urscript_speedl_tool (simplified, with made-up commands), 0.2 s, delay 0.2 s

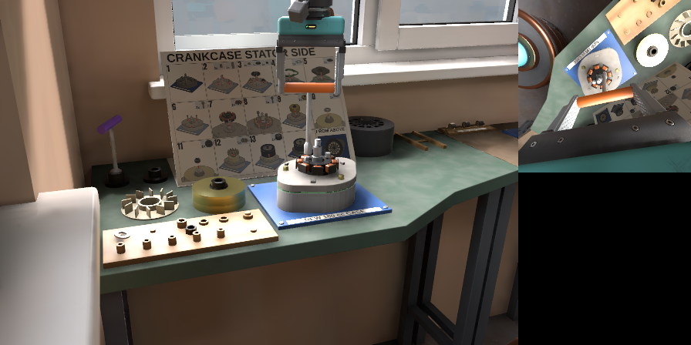R 90 168 859, 0 100 0, -99 0 13, 89. Base. Camera 396, 0 36 93, 100 1 0

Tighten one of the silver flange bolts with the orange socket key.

speedl(in_tool([-0.003, -0.002, -0.001, 0.03, 0.01, -2.05]), a=5)
rq_move(71)
set_base([0.000, 0.000, 0.00])
